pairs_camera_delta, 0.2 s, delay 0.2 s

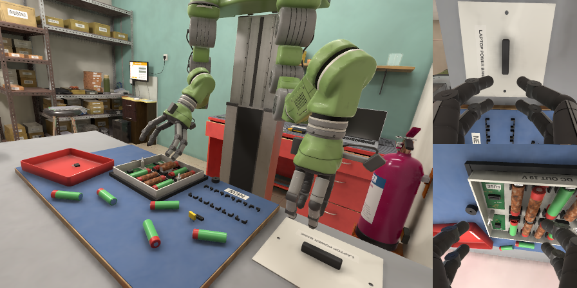R -179 8 690, -51 84 -16, 78 37 -51, 98, tips 19 -56 146, 18 58 147, -18 61 146, -18 -61 147. L 171 127 419, -9 95 29, -61 18 -77, 31, tips 19 24 147, 18 -24 147, -18 -24 146, -18 24 146. Base. Camera 314, 9 -96 -28

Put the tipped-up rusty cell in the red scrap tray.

R: position x=+5 y=+4 z=-4 rotation rx=-0.6 ry=+0.4 rz=-1.3 grip=-24 thumb thumb_x=+0 thumb_y=+8 thumb_z=+0 index index_x=+0 index_y=-19 index_z=+0 middle middle_x=+0 middle_y=-19 middle_z=+0 ring ring_x=+0 ring_y=+19 ring_z=+0 | L: position x=+0 y=+0 z=+0 thumb thumb_x=+0 thumb_y=+0 thumb_z=+0 index index_x=+0 index_y=+0 index_z=+0 middle middle_x=+0 middle_y=+0 middle_z=+0 ring ring_x=+0 ring_y=+0 ring_z=+0 | base forward=+0 left=+0 turn_left=+0.0
